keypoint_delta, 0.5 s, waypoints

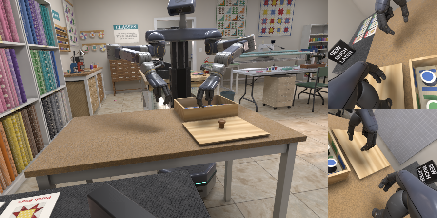R -23 229 939, 0 100 0, 64 0 -77, 49, tips 15 15 125, 24 79 126, 6 79 126, -10 40 66, -22 39 60. L 194 253 929, 0 100 0, 76 0 65, 45, tips 15 -17 124, 24 -77 126, 6 -77 125, -10 -40 66, -21 -39 59. Base. Camera 360, -1 28 96, 100 5 0

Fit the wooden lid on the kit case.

R500500500502499496497499503t500501500i500499500m500499500r500500500l500500499 L550515415481501519519501478t500502500i500499500m500498500r500500500l500500500 B500500500
